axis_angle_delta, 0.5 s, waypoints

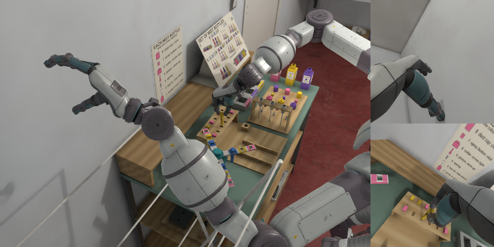R 751 -16 186, -1 0 -100, 100 2 -1, 6, tips 21 39 153, 24 75 155, 9 55 80. L 865 667 702, 91 37 -18, -20 0 -98, 119, tips 21 14 152, 30 -130 154, 6 -130 154. Camera 233 1080 1158, 42 -63 -65, -85 -53 -4

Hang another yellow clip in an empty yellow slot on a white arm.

right position: -7.5 15.0 10.3; rotation: -0.01 0.01 1.00 19.6; gripper: 0.0; thumb: 0.1 1.0 -0.2; index: 0.2 -1.0 -0.3; middle: 0.0 0.0 0.0
left position: 0.1 0.0 0.0; index: 0.0 0.0 0.0; middle: 0.0 0.0 0.0
